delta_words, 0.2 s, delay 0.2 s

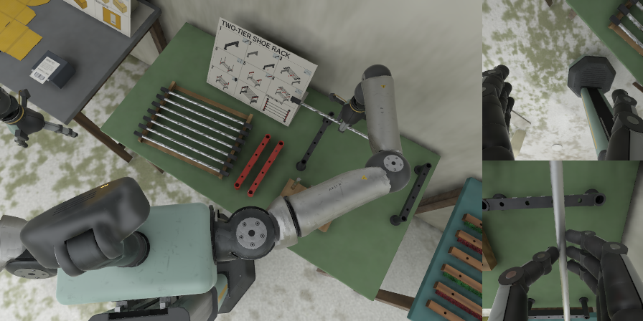R 366 1076 463, -1 100 0, 50 1 87, 6, tips 0 -13 144, 23 12 146, 0 11 146, -23 11 146. L -611 909 355, 0 100 -1, 100 0 8, 126, tips 0 76 145, 23 -74 147, 0 -74 147, -23 -74 147. Base. Camera 1260, -1 96 29, 100 1 0

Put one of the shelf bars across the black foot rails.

R right 93 down 16 near 32 cw 1 tipright 1 close 6t500516493i500490496m500489496r500490496 L right 0 tipaway 0 B500500500
